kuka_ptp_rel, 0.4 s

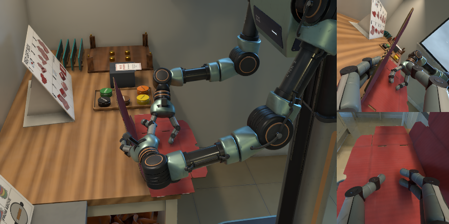R joints 0 -2 85 49 -82 -5, 435 -47 24, 9 77 -63, 100 -6 8, 29, tips 0 -24 146, 12 23 147, -12 21 146. L joints 20 9 60 94 -85 30, 541 82 150, 14 -99 -9, -75 -16 64, 56, tips 0 37 146, 12 -31 146, -12 -40 147. Torso joints 817. Base. Camera 618 1152 834, -14 -86 -50, -99 16 0

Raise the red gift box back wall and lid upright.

R: PTP_REL {A1 0.10, A2 -0.02, A3 -0.14, A4 -0.02, A5 0.00, A6 0.01}
R: GRIP(33.7)
R: SET_middle({middle_x 0.0, middle_y 2.2, middle_z 1.3})
L: PTP_REL {A1 -8.93, A2 1.60, A3 22.74, A4 -2.37, A5 -1.53, A6 4.89}
L: GRIP(54.3)
L: SET_index({index_x 0.0, index_y -5.0, index_z 1.1})
L: SET_middle({middle_x 0.0, middle_y 3.3, middle_z 0.0})
